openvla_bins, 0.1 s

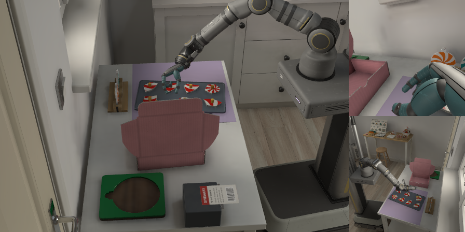R -12 -97 1847, 7 98 -18, -100 6 -7, 14, tips 12 21 104, 13 58 105, 5 37 62. Base. Camera 1200, -1 -77 -64

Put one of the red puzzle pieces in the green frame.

127 128 128 128 128 128 42 128 128 128 128 128 128 128 128 128 144 122 119
